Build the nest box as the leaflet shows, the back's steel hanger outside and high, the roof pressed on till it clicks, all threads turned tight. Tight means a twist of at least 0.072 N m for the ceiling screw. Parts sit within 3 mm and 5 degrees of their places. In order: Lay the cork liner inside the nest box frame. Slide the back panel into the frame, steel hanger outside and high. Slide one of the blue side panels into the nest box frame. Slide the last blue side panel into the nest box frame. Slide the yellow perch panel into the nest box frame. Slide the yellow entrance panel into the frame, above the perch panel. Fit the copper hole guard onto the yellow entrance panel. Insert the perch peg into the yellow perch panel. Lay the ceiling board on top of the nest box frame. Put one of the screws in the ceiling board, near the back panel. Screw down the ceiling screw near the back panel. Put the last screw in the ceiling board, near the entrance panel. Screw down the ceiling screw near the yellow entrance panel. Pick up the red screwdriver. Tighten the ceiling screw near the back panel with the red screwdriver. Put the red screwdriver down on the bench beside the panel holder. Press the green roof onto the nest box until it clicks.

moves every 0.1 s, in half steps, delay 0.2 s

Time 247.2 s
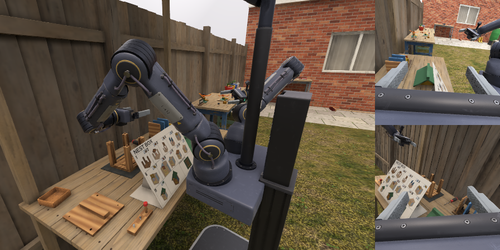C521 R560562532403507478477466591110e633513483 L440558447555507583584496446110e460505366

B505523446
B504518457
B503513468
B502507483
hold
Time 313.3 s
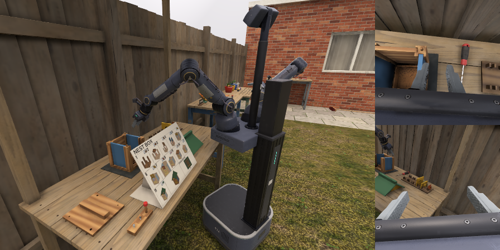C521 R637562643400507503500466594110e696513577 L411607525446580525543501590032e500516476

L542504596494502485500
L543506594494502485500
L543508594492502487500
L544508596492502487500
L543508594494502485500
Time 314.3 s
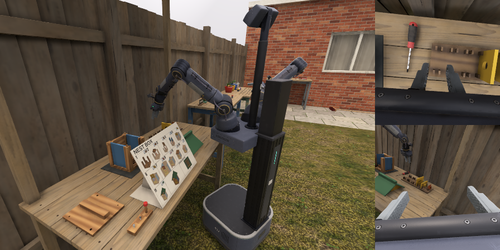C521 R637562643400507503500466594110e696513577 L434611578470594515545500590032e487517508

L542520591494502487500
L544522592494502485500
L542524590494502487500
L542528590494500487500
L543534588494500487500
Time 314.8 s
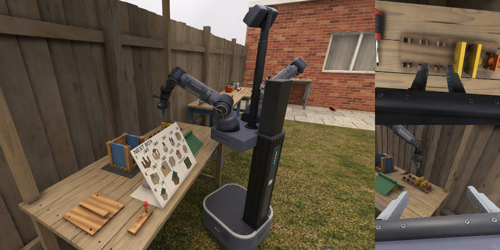C521 R637562643400507503500466594110e696513577 L446617604483598509546500589032e482527529

L540544585494502487500
L533554572494502487500
L528558555494500487500
L521554538495500490500
L513540523498502493500
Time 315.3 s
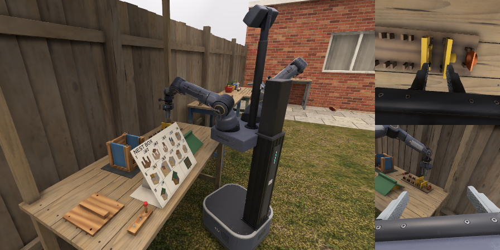C521 R637562643400507503500466594110e696513577 L456629627496600502547501588032e483545553

L505520510
hold
hold
hold
hold
hold
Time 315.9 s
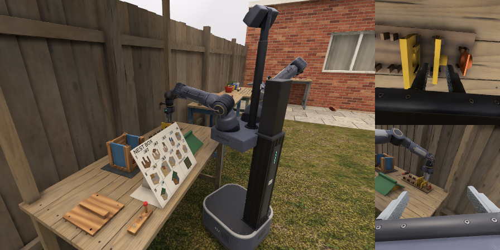C521 R637562643400507503500466594110e696513577 L459637632500600500548500588032e486555562

L499498496
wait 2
L499500497
hold
L501502498
L501516498
L499532497500498500500
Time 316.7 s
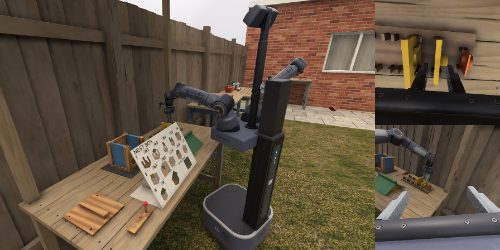C521 R637562643400507503500466594110e696513577 L458637632500600500548500588032e485555562

L499538497
L498536499
L499530497
L501522498
L501512498
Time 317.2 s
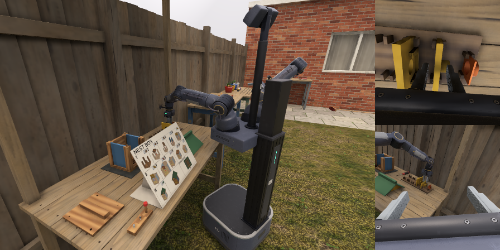C521 R637562643400507503500466594110e696513577 L458646632500600500547500588032e485560563

hold
hold
L501498498500500500468
hold
hold
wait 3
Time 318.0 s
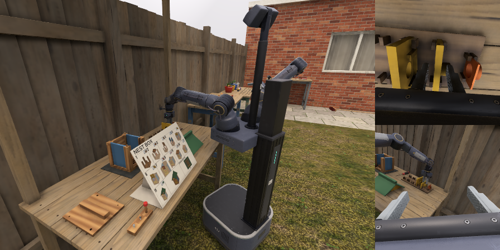C521 R637562643400507503500466594110e696513577 L458648632500600500547500588032e486562564

hold
hold
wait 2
L499476497
L499452497
L501430496
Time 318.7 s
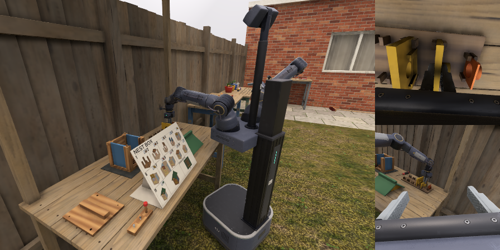C521 R637562643400507503500466594110e696513577 L458648632500600500547500588011e486562564

L505420491
L516412471
L525410449
L528412440
L529412438
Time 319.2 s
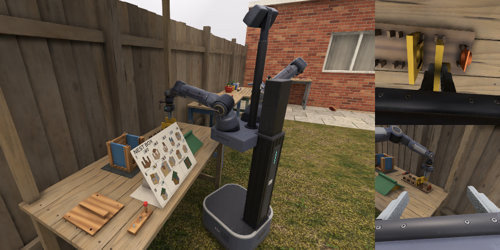C521 R637562643400507503500466594110e696513577 L460630629500600500547500588011e484549558

L528414440
L527422444
L523438455
L517454468
L508476482
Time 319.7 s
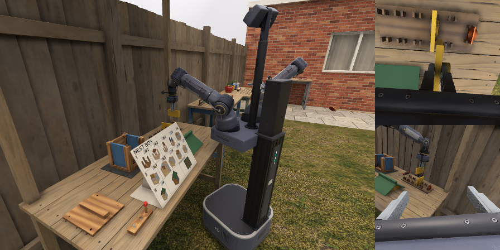C521 R637562643400507503500466594110e696513577 L467607614499600500547500588011e485527540

hold
hold
hold
hold
B501503507
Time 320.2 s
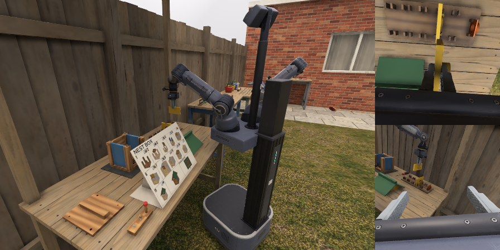C521 R637562643400507503500466594110e696513577 L469601609500600500547500588011e486523535

B502508519
B503513532
B504519544
B505523554
B506527563
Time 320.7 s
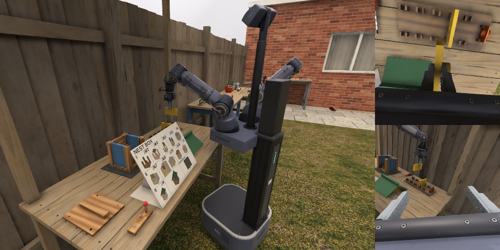C521 R626562644400507496494466594110e690513581 L461601598500600500540500591011e483523528

B506529568
B506531572
B506531574
B506530571
B506529569
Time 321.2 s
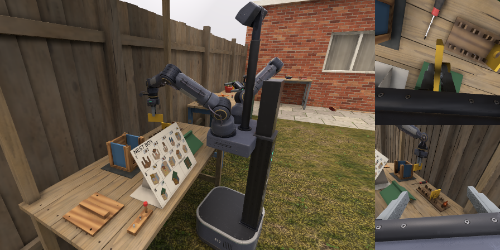C521 R583562638405507471470466589110e662513593 L434601552500600500516500599011e475523491

B506526563
B505523555
B504519544
B503514533
B502508519
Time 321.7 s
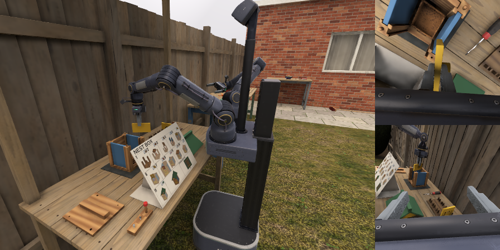C521 R545562623414507449450466579110e632513599 L422601504500600500492500600011e475523454

hold
hold
hold
hold
hold
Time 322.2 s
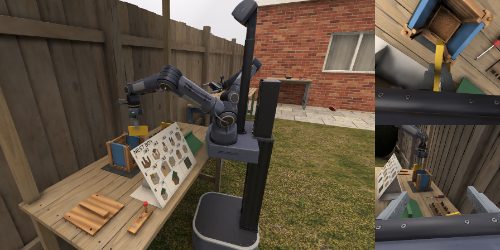C521 R539562619417507445446466577110e624513599 L421601495500600500488500599011e477523444

L494496500500508500500
L484494503500518500500
L477492505500528500500
L473490506500534500500
L470488507500536500500
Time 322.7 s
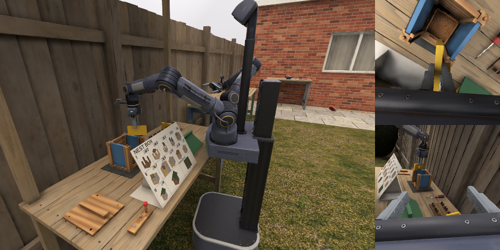C521 R539562619417507445446466577110e624513599 L418600495500600500497500600011e476524445

L468490508502536501500
L468490508501536503500
L468490507499536502500
L468490507500538500500
L468490508500538500500
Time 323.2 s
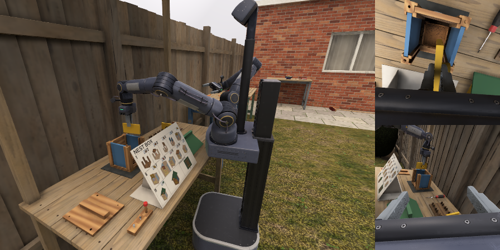C521 R539562619417507445446466577110e624513599 L409597498500600500531500595011e471530449

L468490507500538500500
L468490507500538500500
L467490504499536502500
L469490505499536502500
L473490504500536500500
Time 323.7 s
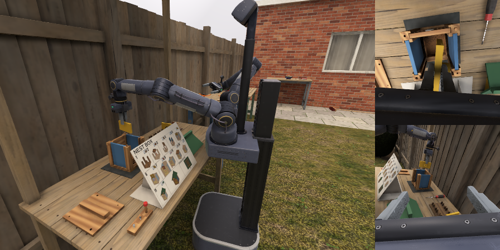C521 R539562619417507445446466577110e624513599 L400595500500600500563500578011e467537458

L479492499500536500500
L494498492500538500500
L509502486502538501500
L523504482502536501500
L531508483500536500500
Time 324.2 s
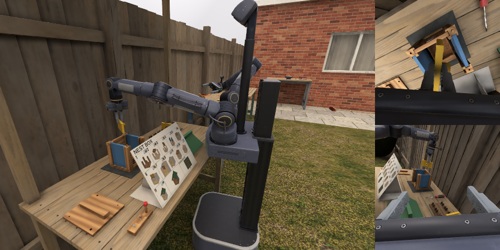C521 R539562619417507445446466577110e624513599 L395594500500600500586500551011e465542466

L533508483500536500500
L532508485500536500500
L534508486500536500500
L534506486501536498500
L534506486501538498500
